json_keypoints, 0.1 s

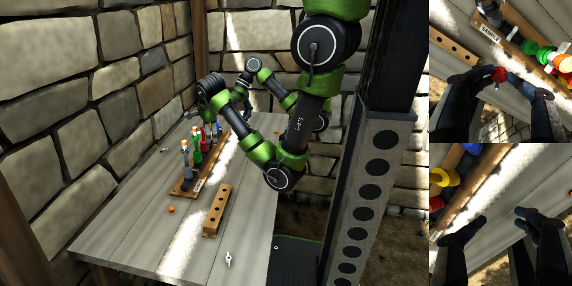R 366 -220 953, 1 0 -100, -64 -77 0, 48, tips 0 -33 145, 12 32 146, -12 32 146. L 426 40 977, -1 4 -100, 51 -86 -4, 17, tips 0 17 144, 12 -18 146, -12 -18 146. Base. Camera 133 889 1476, 27 -83 -50, -96 -28 -5
{"right": {"points": [365.7, -219.7, 1073.1, 388.1, -193.9, 953.2, 344.7, -245.6, 952.9], "thumb": [0.0, -33.0, 145.2], "index": [11.5, 31.5, 146.5], "middle": [-11.5, 31.7, 146.4]}, "left": {"points": [428.1, 35.1, 1096.5, 436.0, 23.6, 975.8, 416.9, 55.8, 977.3], "thumb": [0.0, 16.7, 143.5], "index": [11.5, -17.7, 146.1], "middle": [-11.5, -18.0, 146.2]}, "base": [0.0, 0.0, 0.000]}

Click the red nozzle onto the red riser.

{"right": {"points": [365.6, -219.9, 1072.9, 388.2, -193.9, 953.1, 344.5, -245.9, 952.8], "thumb": [0.0, -32.3, 145.3], "index": [11.5, 31.7, 146.4], "middle": [-11.5, 32.4, 146.3]}, "left": {"points": [445.9, -24.3, 1119.9, 449.0, -30.1, 999.5, 437.6, -10.7, 1000.4], "thumb": [0.0, -12.3, 127.5], "index": [11.5, 9.3, 133.2], "middle": [-11.5, 9.0, 133.2]}, "base": [-0.1, 0.1, 0.000]}
